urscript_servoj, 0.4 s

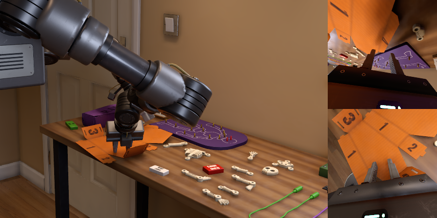R joints 56 27 -91 106 -37 -33 -104, 449 -8 817, 25 55 -80, 91 -42 0, 30. L joints 56 23 -57 66 -62 -13 56, 646 115 857, 24 -53 -81, 84 53 -10, 40. Torso joints 788. Base. Camera -293 -1142 1328, 60 75 -27, 79 -62 3
servoj([0.9700, 0.4693, -1.5940, 1.8550, -0.6435, -0.5809, -1.8117]) # right
rq_move(185) # right
servoj([0.9819, 0.4016, -0.9923, 1.1482, -1.0817, -0.2286, 0.9711]) # left
rq_move(162) # left
set_torso([0.788])
set_base([0.000, 0.000, 0.0000])

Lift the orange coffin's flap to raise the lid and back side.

servoj([0.9618, 0.4559, -1.6021, 1.8200, -0.6396, -0.5690, -1.8292]) # right
servoj([0.9967, 0.3390, -1.0211, 0.9640, -1.0723, -0.1288, 0.8721]) # left
set_torso([0.787])
set_base([0.000, 0.000, 0.0002])
